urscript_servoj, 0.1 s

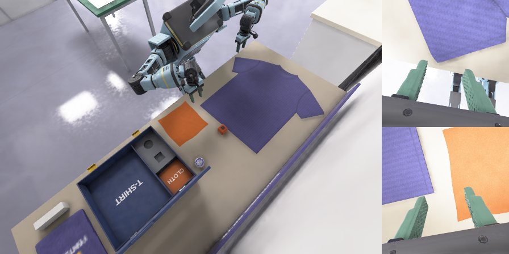R joints 140 67 -86 120 96 -97 54, 466 -322 955, 19 -1 -98, -2 -100 1, 54. L joints 148 61 -97 138 108 -91 76, 353 240 915, 0 0 -100, 0 -100 0, 52. Torso joints 302. Base. Camera 957 -749 1850, -37 26 -89, 68 73 -6
servoj([2.4518, 1.1710, -1.5077, 2.0955, 1.6727, -1.6921, 0.9487]) # right
rq_move(130) # right
servoj([2.5787, 1.0731, -1.6894, 2.4074, 1.8897, -1.5957, 1.3213]) # left
rq_move(135) # left
set_torso([0.302])
set_base([0.000, 0.000, 0.0000])

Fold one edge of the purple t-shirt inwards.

servoj([2.3880, 1.0911, -1.5299, 2.0931, 1.6644, -1.6596, 1.0116]) # right
rq_move(136) # right
servoj([2.5343, 1.0770, -1.7103, 2.4380, 1.8355, -1.5646, 1.3432]) # left
rq_move(138) # left
